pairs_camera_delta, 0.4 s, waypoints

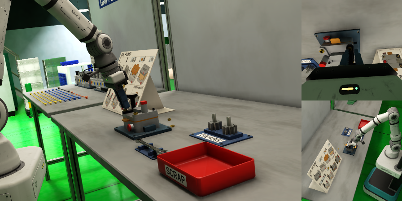R -91 14 1225, 36 89 26, -42 -9 90, 18. Camera 301, -13 -98 -17

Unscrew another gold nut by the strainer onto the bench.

position x=-9 y=+9 z=-13 rotation rx=-1.6 ry=-0.7 rz=+4.1 grip=-1
